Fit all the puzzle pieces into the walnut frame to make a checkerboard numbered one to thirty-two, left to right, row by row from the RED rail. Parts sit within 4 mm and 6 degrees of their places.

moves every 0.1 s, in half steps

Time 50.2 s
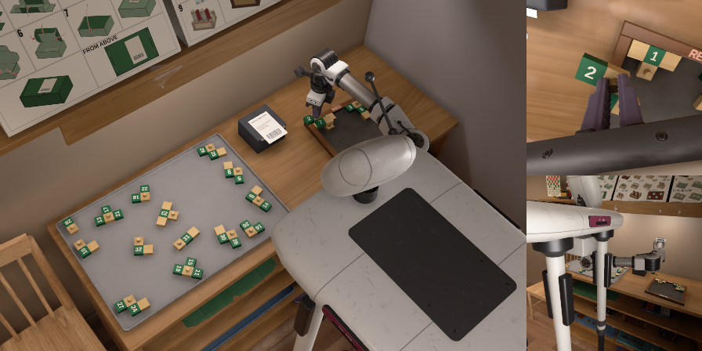C555 R557871569500600500545500589010e615825499

R577522568500492500500
R577524568500492500500
R574524564503492499500
R568522559503492499500
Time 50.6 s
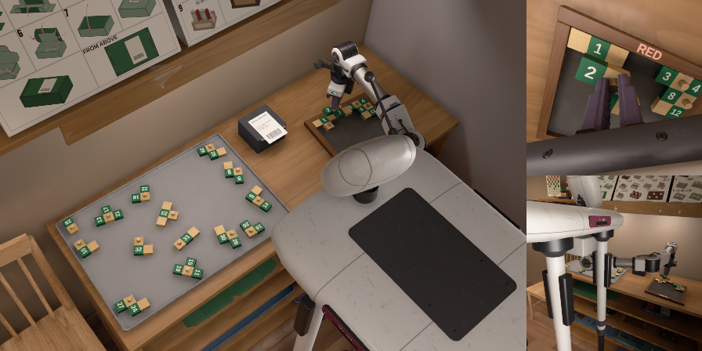C555 R574876583499600499539501592010e613828501

R553522548501494498500
R540524538501494498500
R526524525
R514520513
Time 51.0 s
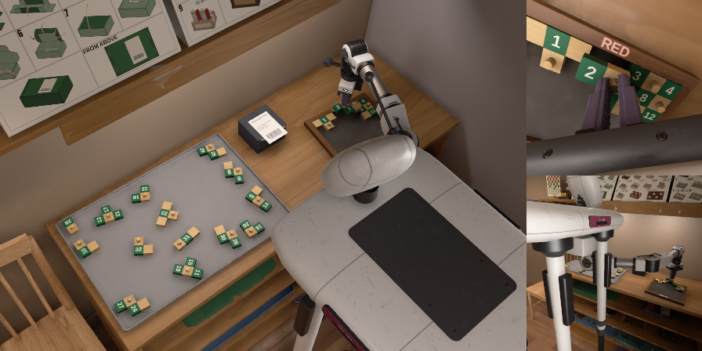C555 R584882592500600500535500594010e609831505

R506512505
hold
hold
hold
R500512500
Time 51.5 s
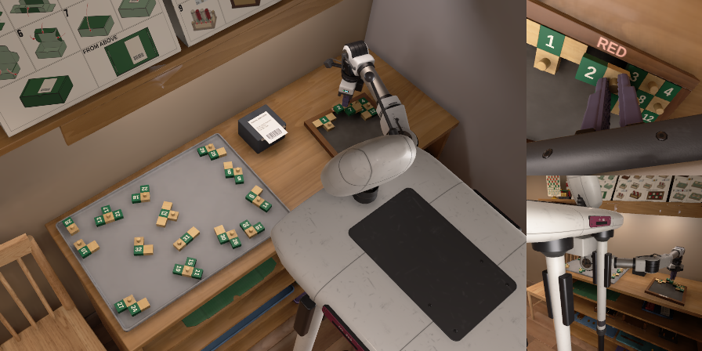C555 R584883592500600500535500594010e609831505

R501524498
R501526498
R500518500
R499516502
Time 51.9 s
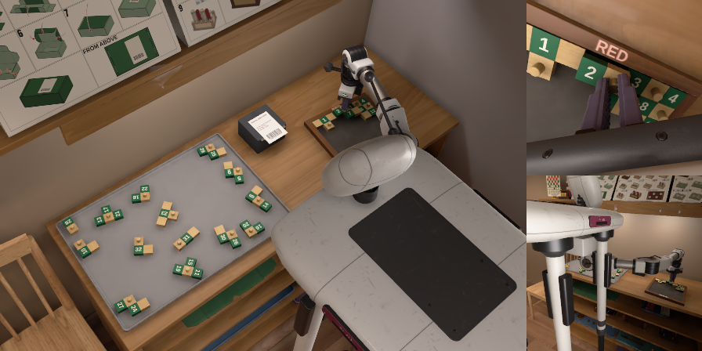C555 R584888592500600500535500594010e609834505

R499518502
R499516502
R498512504
R499508502
